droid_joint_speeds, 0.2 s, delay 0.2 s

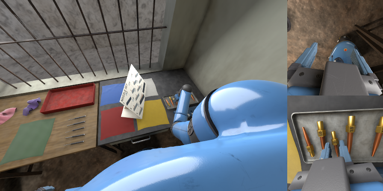R joints 46 13 89 7 -95 -42, 423 -527 874, 17 -1 -99, -4 -100 0, 25. L joints 73 0 108 0 -108 -28, 180 550 883, 0 0 -100, 71 -71 0, 94. Torso joints 745. Base. Head -25 54. Camera 97 -30 1661, 53 -24 -81, -41 -91 0

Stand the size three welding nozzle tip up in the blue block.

[0.00, -0.01, -0.05, 0.00, 0.06, -0.01, 0.73, 0.00, 0.00, 0.00, 0.00, 0.00, 0.00, 0.00, 0.000, 0.000, 0.000, 0.00, 0.00, 0.00]
